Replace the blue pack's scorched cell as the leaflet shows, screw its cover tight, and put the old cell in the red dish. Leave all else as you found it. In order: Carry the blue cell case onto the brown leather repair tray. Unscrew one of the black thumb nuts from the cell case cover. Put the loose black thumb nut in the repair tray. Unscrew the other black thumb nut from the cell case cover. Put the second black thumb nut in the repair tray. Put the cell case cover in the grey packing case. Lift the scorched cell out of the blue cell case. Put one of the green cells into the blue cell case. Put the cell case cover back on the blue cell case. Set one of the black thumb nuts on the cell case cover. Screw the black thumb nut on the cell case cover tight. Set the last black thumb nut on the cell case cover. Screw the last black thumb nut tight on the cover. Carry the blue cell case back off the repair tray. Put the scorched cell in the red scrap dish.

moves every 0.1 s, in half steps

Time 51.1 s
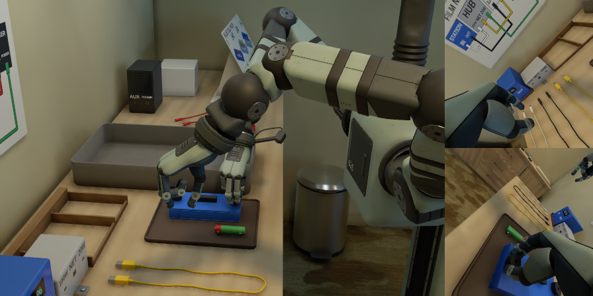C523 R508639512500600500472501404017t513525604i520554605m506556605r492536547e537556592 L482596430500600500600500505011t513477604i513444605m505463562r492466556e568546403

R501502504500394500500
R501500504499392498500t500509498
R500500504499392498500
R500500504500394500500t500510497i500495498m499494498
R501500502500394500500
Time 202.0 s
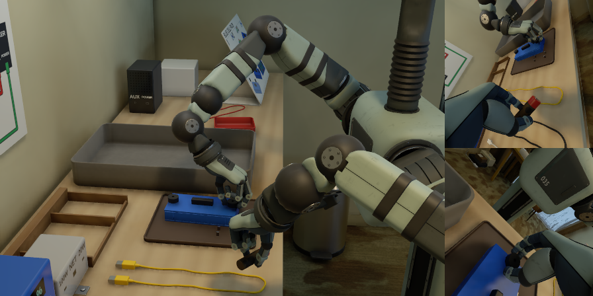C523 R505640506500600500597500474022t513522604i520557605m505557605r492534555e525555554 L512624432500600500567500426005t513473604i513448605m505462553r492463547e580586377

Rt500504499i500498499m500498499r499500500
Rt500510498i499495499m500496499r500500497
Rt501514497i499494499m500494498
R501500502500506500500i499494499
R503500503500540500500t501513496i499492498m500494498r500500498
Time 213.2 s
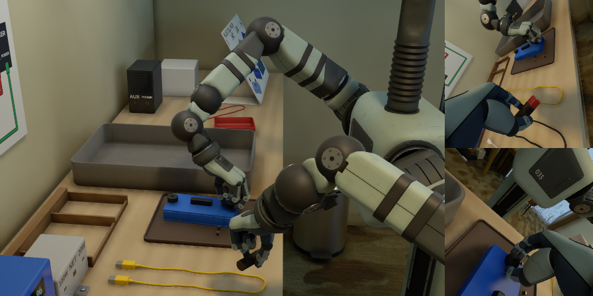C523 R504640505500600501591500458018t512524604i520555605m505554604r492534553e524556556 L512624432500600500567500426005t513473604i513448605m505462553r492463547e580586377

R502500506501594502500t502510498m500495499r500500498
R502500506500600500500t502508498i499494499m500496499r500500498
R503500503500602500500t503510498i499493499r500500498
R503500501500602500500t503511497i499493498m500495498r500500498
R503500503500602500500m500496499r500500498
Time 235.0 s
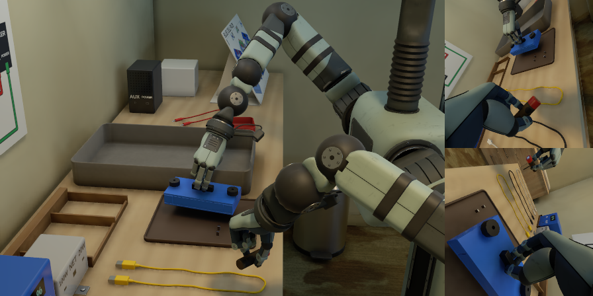C523 R488631510470595509472500404007t513526604i520545606m505545605r492535548e536552586 L512624432500600500567500426005t512473604i513448605m505462553r492463547e580586377

Rt502518494r500501499
hold
R503494501
R503472501
R501442504
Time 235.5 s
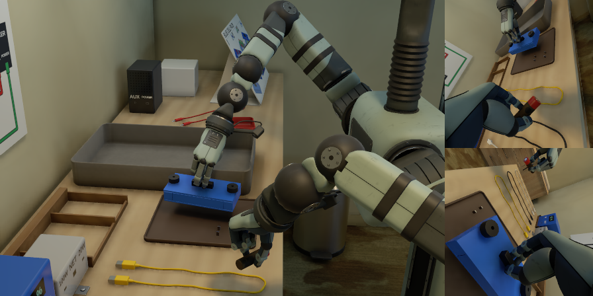C523 R488627509470595509472500404007t512525604i520544606m505545605r492536547e537551586 L511624432500600500567500426005t512473604i513448605m505462553r492463547e580586377

R500420517500504500500
R496412536500510500500
R490434568500518500500e544496543
R484466598500526500500
R481490612500530500500
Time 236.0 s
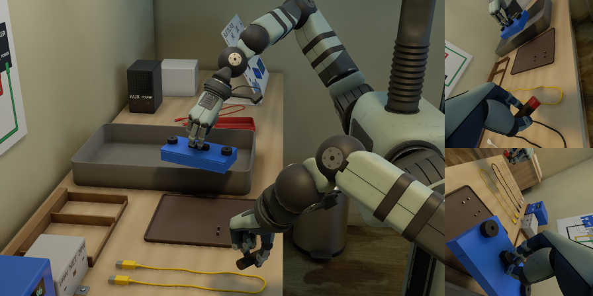C523 R485611527472595513457500410007t512525604i520544606m505545605r492536547e549548595 L512624432500600500567500426005t512473604i513448605m505462553r492463547e580587377

R482496614500532500500
R482496614500532500500 Lt503485495
R481496612500532500500i497488495m500492496r499501500
R482498610500530500500e522532541
R481498606500530500500e514542542
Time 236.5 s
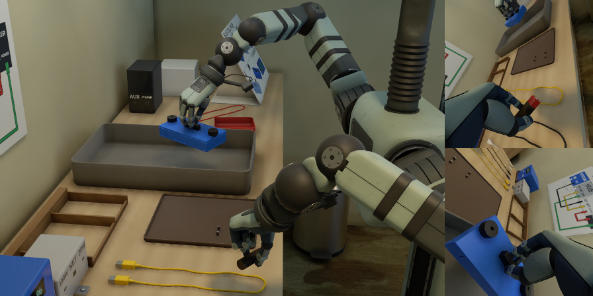C523 R479611558477595520432499427007t512525604i520544606m505545606r491536547e559555609 L512624432500600500567500426005t513473604i513448605m505462553r492463547e580586377

R483498590502526499500e504540533
R489496571502520499500e502530523
R495496538e502514510
R500496511e501502502
R502496499e499496498
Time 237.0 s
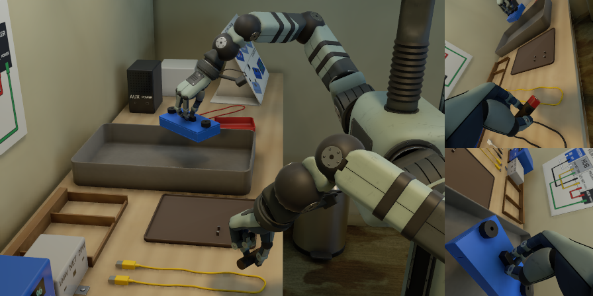C523 R476611571480595523424500435007t512525604i520544606m505545606r491537547e560562614 L512624432500600500567500426005t513473604i513448605m505462553r492463547e580587377

R504496499501502502500
hold
R502498499500500500500
hold
R502496499i496488494m500493497 Lt501485495
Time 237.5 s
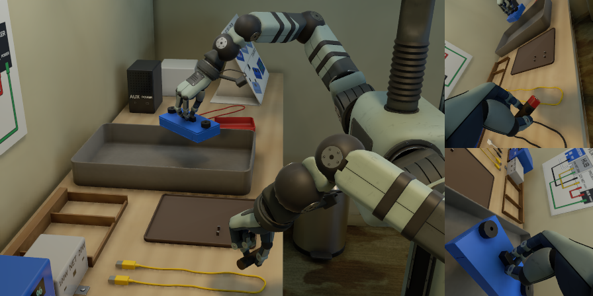C523 R476611571480595523424500436007t512525604i520544606m505545606r491537547e560562614 L512624432500600500567500426005t513473604i513448605m505462553r492463547e580586377

hold
B500494498
B499485496
B498474493
B497463489
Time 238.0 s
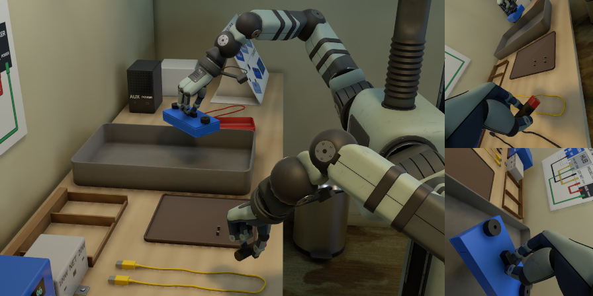C523 R478611581480595524423500437007t512525604i516545605m506545606r491537547e562562621 L511624441500600501566500425005t513473604i513448605m505462553r492463547e578586383

B496454486
B496447485
B496442484
B495438482
B494435481
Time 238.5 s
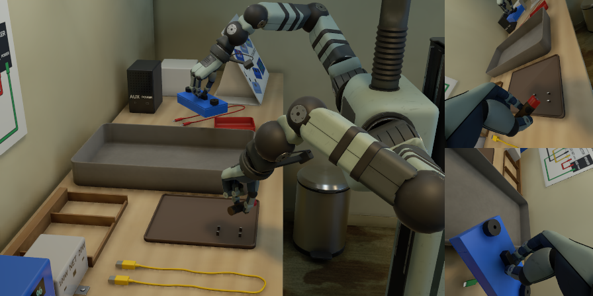C523 R484611621482595525419500442007t512525604i516545605m506545606r491537547e570562653 L509624479500600500561500421005t513473604i513448605m505462553r492463547e573586415

B494435481
B495437482
Rt501518494m499494497 B495440482
B495445484
B496453486
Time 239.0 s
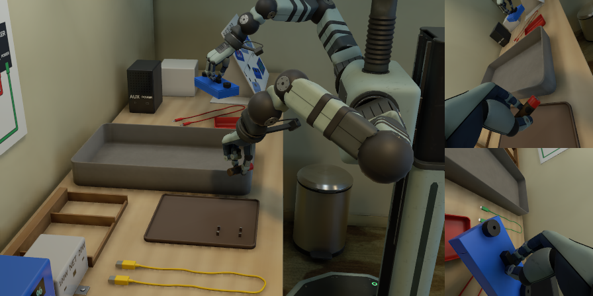C523 R495611662483595526415499447007t512525604i516544605m505545606r491537547e583562690 L510624520500600500556500417005t513473604i513448605m505462553r492463547e569586452

B497461489
B498470491
B499480494
Lt500485495 B500491498
hold
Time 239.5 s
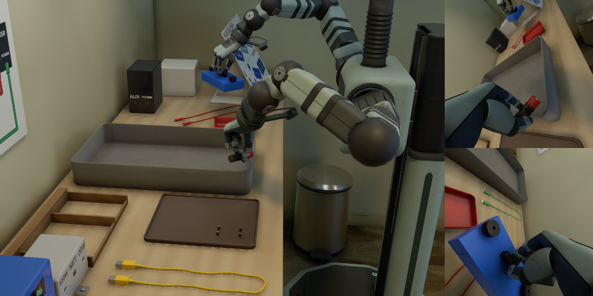C523 R499611677484595526414499449007t512525604i516544605m505545606r491537547e589562704 L510624534500600500554500416005t513473604i513448605m505462553r492463547e568587467

hold
hold
hold
hold
hold
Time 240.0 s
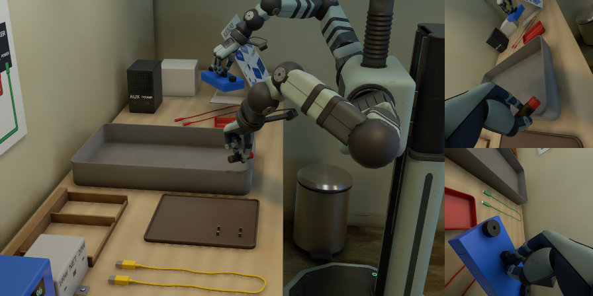C523 R499611676484595526414500449007t512525604i516544605m505545606r491537547e589562704 L510624533500600500554500416005t512473604i513448605m505462553r492463547e568586467

hold
R480496517
R456496540
R434496558t500518494
R422494569
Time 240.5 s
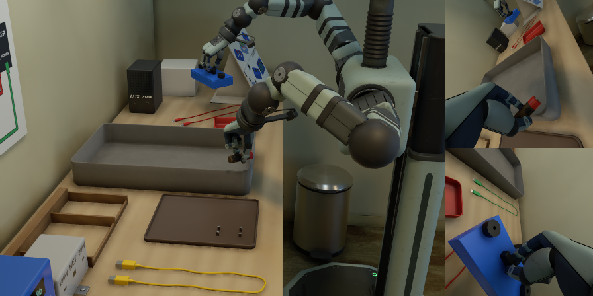C523 R487611686485595526414500449007t511525604i516544605m505545606r491537547e583561702 L510624533500600500554500416005t512473604i513448605m505462553r492463547e568586467

R417494575
R416492573501508502500
R427492562501534502500
R448494545503560501500
R472506524503570501500
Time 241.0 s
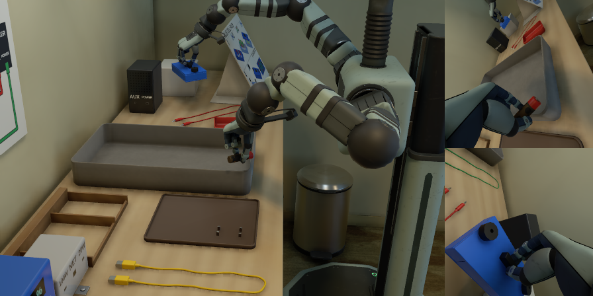C523 R468611702494595530403501477007t510525604i516544605m506545606r491537547e565560692 L510624533500600500554500416005t512473604i513448605m505462553r492463547e568586467

R491526505501568502500
R500566500501548502500e468526493
R503598501500524500500t503519494i501488495m499493496
R504604502500510500500
R503588501i500489496
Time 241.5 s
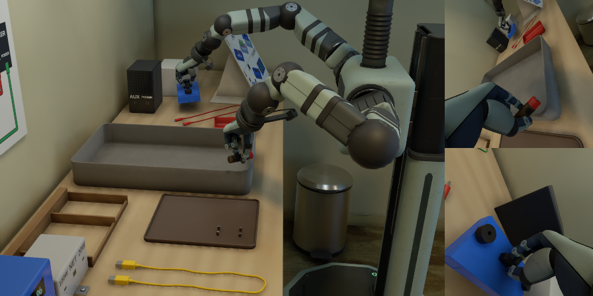C523 R467633702503595531400500508007t510525604i521542605m505546606r491537547e557567691 L510624533500600500554500416005t512473604i513448605m505462553r492463547e568587467

R504564500i498493497 Lt503485495
R504544500t503515495i498496498m500494497
R503522498t501505499i499498499m500498499
Rt500499500i500499500m500501500
Ri500501500
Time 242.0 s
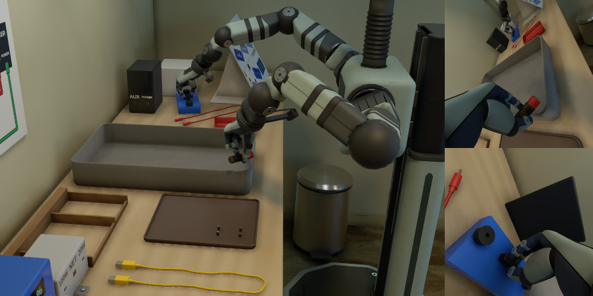C523 R467641702502595531400499508009t510523605i521543605m505547606r491537547e556571692 L510624533500600500554500416005t513473604i513448605m505462553r492463547e568587467

Rt500499500m500501500
Ri500502500m500501500
Rt500498500i501504500m500503500
Rt501495499i501511500m500508500r500499502
Rt502494500i500518500m500510500r501498505
